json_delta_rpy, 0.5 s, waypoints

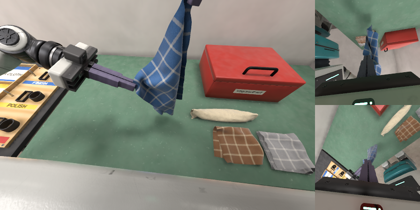R 414 -29 1224, 4 27 -96, -81 -55 -18, 2. L 367 106 1042, -2 -93 -38, 100 -2 0, 2. Base. Head 6 54. Camera 142 8 1268, 58 6 -81, 10 -99 0

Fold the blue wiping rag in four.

{"right": {"position": {"x": -18.5, "y": 2.6, "z": -18.4}, "rotation": {"roll": -0.4, "pitch": 3.0, "yaw": -7.8}, "grip": 0.00}, "left": {"position": {"x": -6.8, "y": 35.3, "z": 21.1}, "rotation": {"roll": 11.5, "pitch": -0.1, "yaw": -0.4}, "grip": 0.00}, "base": {"forward": 0.0, "left": -0.1, "turn_left": 0.0}}
